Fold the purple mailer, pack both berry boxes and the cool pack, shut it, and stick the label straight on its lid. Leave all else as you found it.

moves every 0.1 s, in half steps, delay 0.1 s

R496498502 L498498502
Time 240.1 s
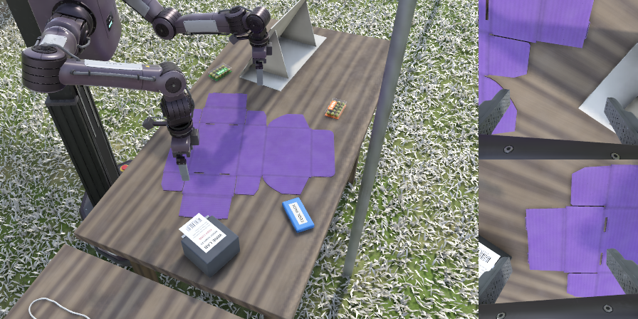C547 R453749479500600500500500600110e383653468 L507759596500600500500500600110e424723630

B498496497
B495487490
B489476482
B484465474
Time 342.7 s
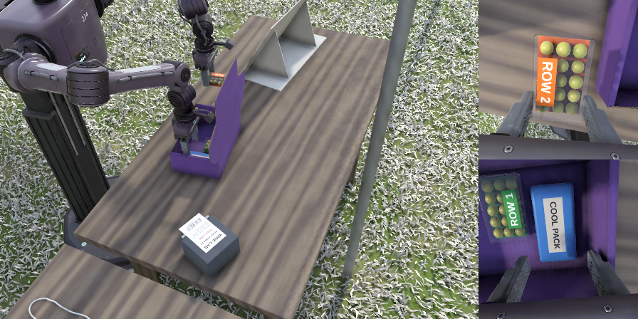C547 R449770520501600500473500404067e403669472 L461757585500600500472500404055e435658651

R475434456500480502500e462460467 L484498409
R468456438500472502500 L484498407
R463472425500466500500 L484502409
R460478419500464500500 L486520419
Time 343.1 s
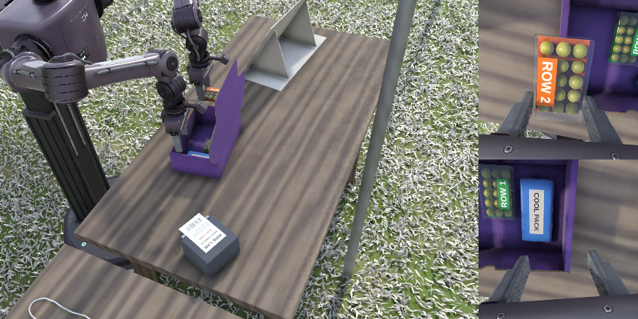C547 R443757509500600500490500401067e394659464 L458757564500600500472500404055e441657633

R460478417500464500500 L488544435
R460480419500464500500 L494568466e512536447
R459480421500464502500 L498584494
R459478423498464502500e438492470 L502590506
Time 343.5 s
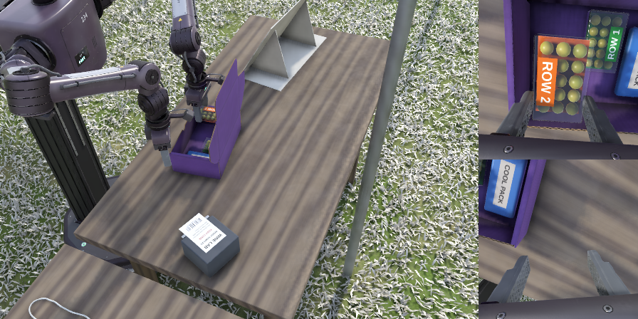C547 R434753490501600500518500402067e378657452 L456769552500600500472500404055e444663618

R461478423498464500500e436494471 L501588508
R459478421500464500500e434502473 L499566508
R461480427500466502500 L498540504
R475488456500480500500 L498522502
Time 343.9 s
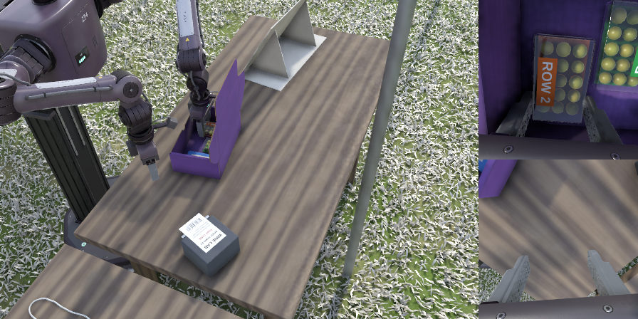C547 R427749474500600500541500409067e362656445 L457785553500600500473500404055e446674614

R493496487498494500500 L500510504
R500498502 L502504506
L502500506500498500500
hold
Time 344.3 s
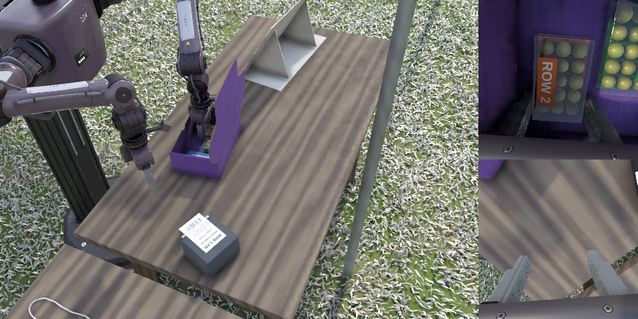C547 R424747468500600500549500413067e357657443 L457788553500600500473500404055e446676614

R498498502 L498500502
hold
hold
R500498506
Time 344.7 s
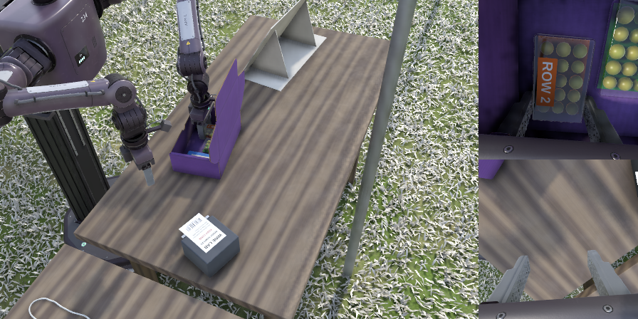C547 R424747468500600500549500413067e357657443 L457788553500600500473500404055e446676614

R500496506
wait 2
L498500502
hold
L498500500500500500509
L496500498
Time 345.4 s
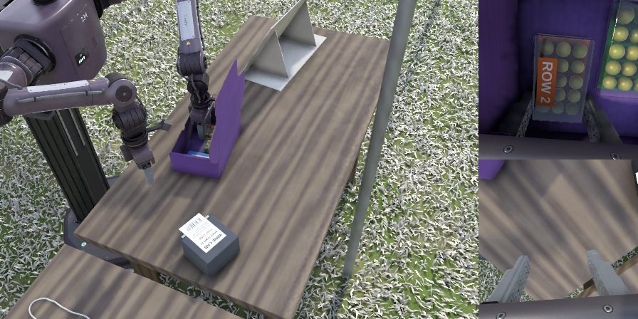C547 R424747469500600500549500413067e357657443 L457788553500600500473500404055e446676614

hold
hold
hold
hold
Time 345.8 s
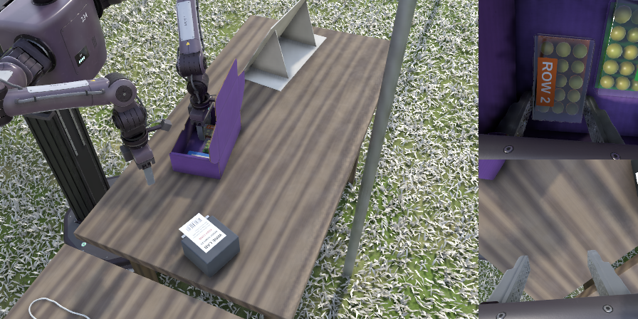C547 R424747469500600500549500413067e357657443 L457788553500600500473500404064e446676614

hold
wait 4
L502498500
L504498500
hold
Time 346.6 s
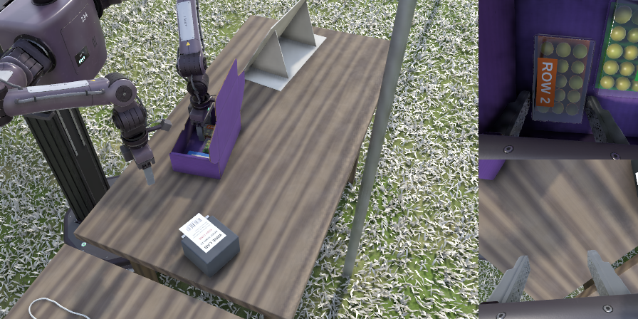C547 R424747469500600500549500413067e357657443 L457788553500600500473500404064e446676613

hold
R500498504500498500483 L498490502
R507492509502492500500 L498452502
R517484513502486498500 L500412502
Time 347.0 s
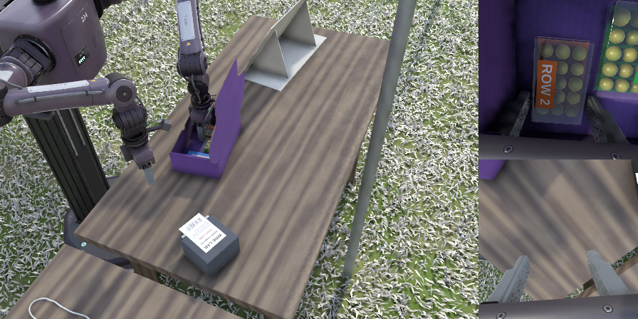C547 R424747469500600500550500413067e358657443 L457788553500600500473500404064e446676613

R519482515502484498500 L498398504
R519482515504484498500 L498398506500502500500e487442515
R521482515504484498500 L503408508500506500500e485446517
R521484515504484498500 L511422515500512500486e485456519
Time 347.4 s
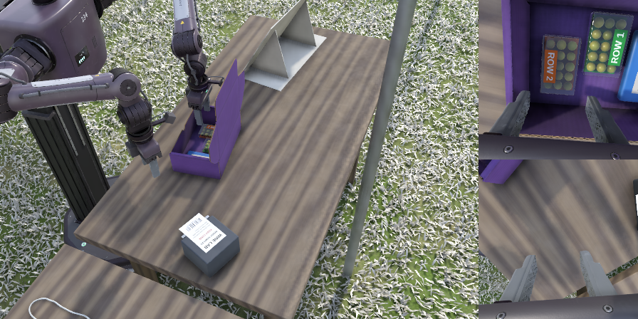C547 R429744471501600502559501419050e360655445 L457767553500600500473500404064e444663619

R521484515504484498500 L513446517498524500500
R521482515504484498500 L513462517496532500500
R521482513502484496500 L513472519496536500500
R519482515502484496500 L515472519496536498500
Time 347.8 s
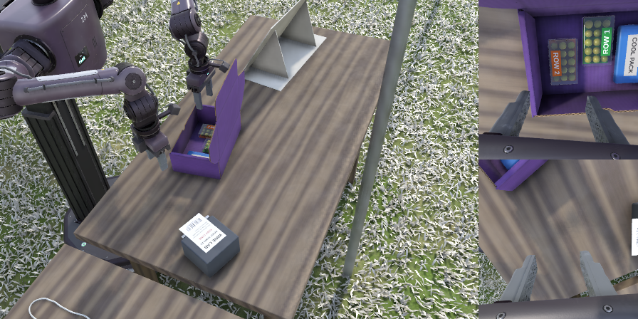C547 R434740474502600506569503428050e364653447 L460754556501600498457499410064e441655624

R521482515504484498500 L517474521494536498500
R521482515504484498500 L516474523494536500500
R521482515502484498500 L516474523496536500500
R519482515502484498500 L516474523496536498500
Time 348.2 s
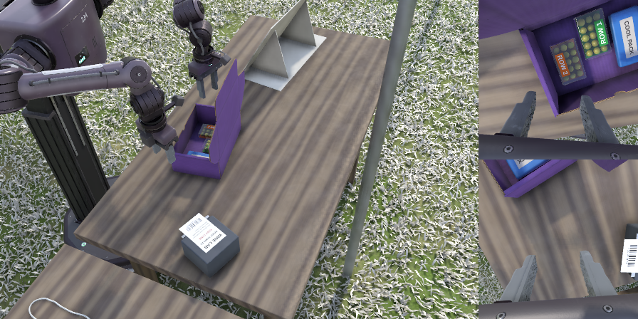C547 R439737477503600509578503437050e367651449 L464748560500600494433496426050e438652630

R519484513504484498500 L516474523496536498500
R519484513504482498500 L516474523496536498500
R521482513502484498500 L517474521496536500500e487480511
R521482515502484498500 L516474523496536500500e489484511
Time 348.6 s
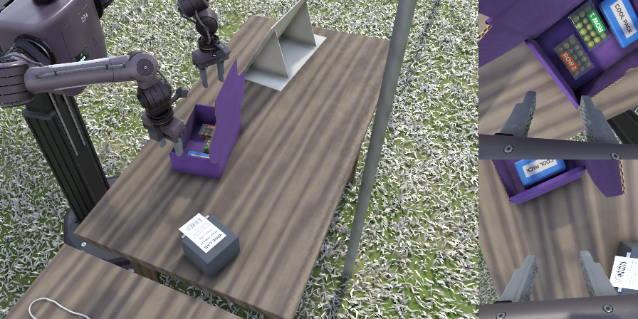C547 R444733480502599512585504448050e370649452 L468742565500600491415495447050e436648635

R519482515504484498500 L516472523496536498500e497500516
R519484513504484498500 L516474523496536498500e499506516
R521484513504484498500 L516474523496536500500e495496510
R521486513504484498500 L515474521496536500500e495498508
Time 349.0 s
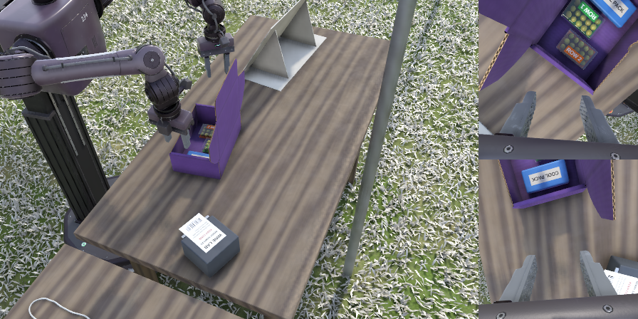C547 R448730482502599514590504458050e374647455 L472737569498599488405495470050e434647640

R521486512504484496500 L515472521496536498500e499504510
R523488512502484498500 L517474521496536498500
R531488512500490498500 L517476519496536500500
R537492511 L519478515496536500500
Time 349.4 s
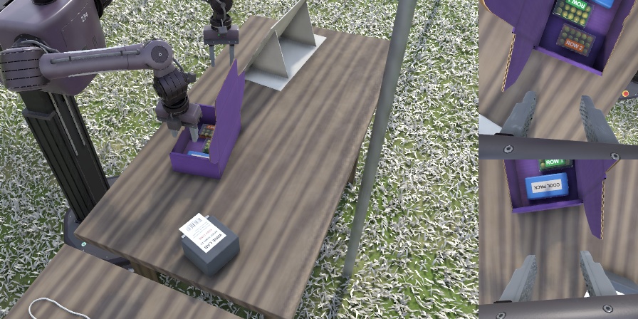C547 R454727485501599517596504471050e379645459 L476731574495599486400495501050e433646642

R543494509 L526478506496532498500
R546496507500500500500 L538480495496526498500
R546498507 L556486472498516500500
R542498505 L567494453e531522402
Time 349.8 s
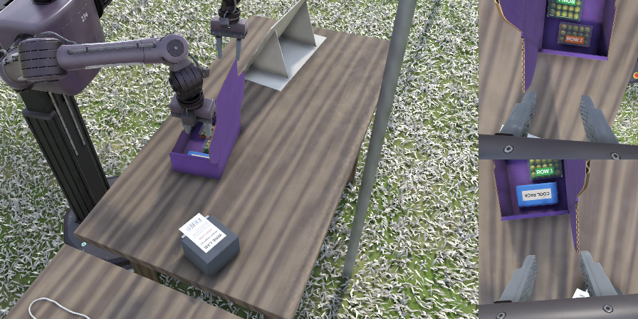C547 R464726487501598517596504473050e387645466 L483726575492598484403496525050e432643638

R524500502 L543498463e523524431
L509500487
hold
hold
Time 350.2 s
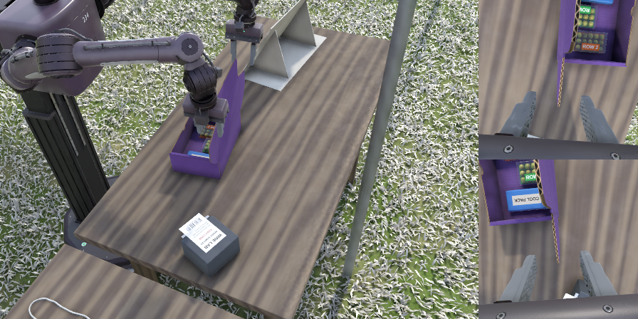C547 R471726487501598517596504473050e392646472 L493726568491598485404495528050e436646625

hold
hold
R500504498 L502504500
R500504498
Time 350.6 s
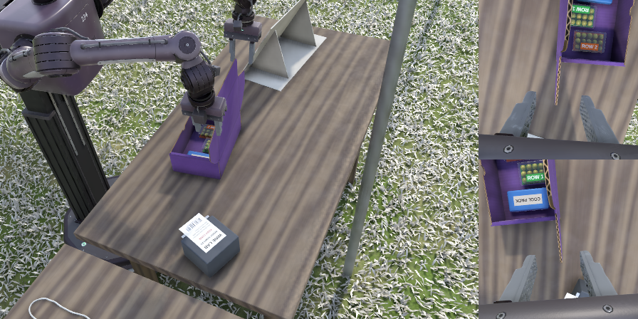C547 R470725488502599517596503473050e392646471 L492725569492598484404496528050e436646625

hold
L496498502
hold
R496500500
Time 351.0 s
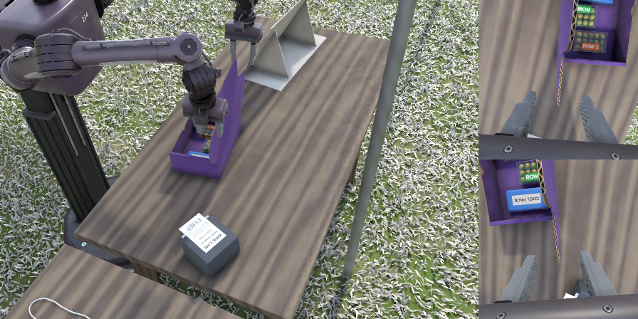C547 R471726487501599517596503473050e392647471 L493726568491598484404496528050e436646625

R498510500 L498510500
R498532504502500500500 L496534498
R497548508502498500475 L496550498500498498474
R499548510 L494550498
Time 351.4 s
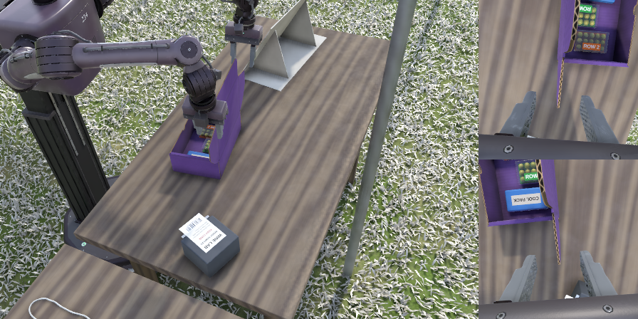C547 R471729488501598518596504473050e393648470 L493729568492598484404496528050e437648625

R497538508500500498500e513530493 L494540498
R496524504e510524495 L494526500
R496512502 L496512500
R496504502
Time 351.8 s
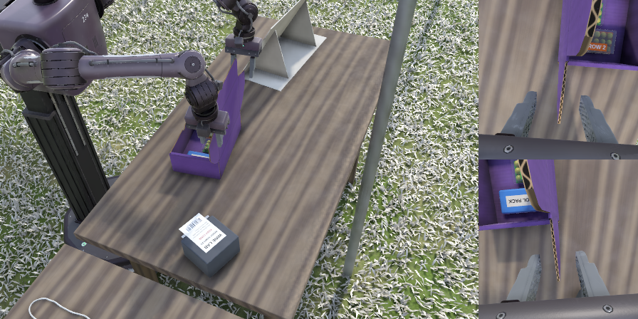C547 R471738489502598518596503473033e394653468 L492739567492598485404497527042e439652627

hold
hold
R498498500500500500475 L498498502500500500475
hold
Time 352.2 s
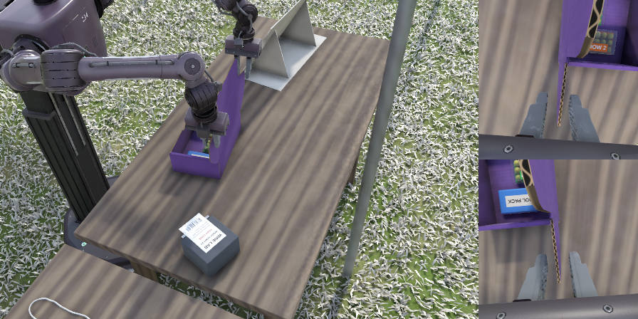C547 R471739489502598518596503473025e394654468 L492739567492598484404497527024e439653627

hold
hold
hold
hold
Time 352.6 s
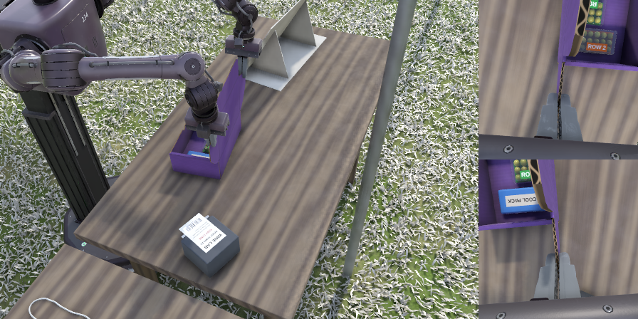C547 R471739489502598518596503473002e394654468 L492739567492598484404497527001e439653627

R494498504500506500500 L494498502500494500500
R488498505498520500500 L488498501500480498500
R483498507498532500500 L484498503500468498500
R481498509498536500500 L480498503500464498500
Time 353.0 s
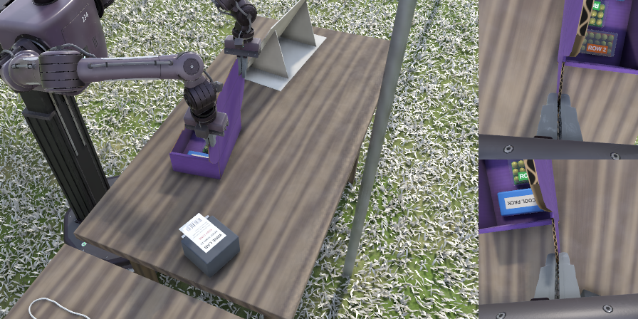C547 R470739489502598518595503469002e393654466 L492739568493599484403497523001e439653629

R481498509498536498500 L480498501500464498500
R481500511498536498500 L480498501498464498500
R483500511500538498500 L480500501498462498500
R483500511500538498500 L480500499498462498500
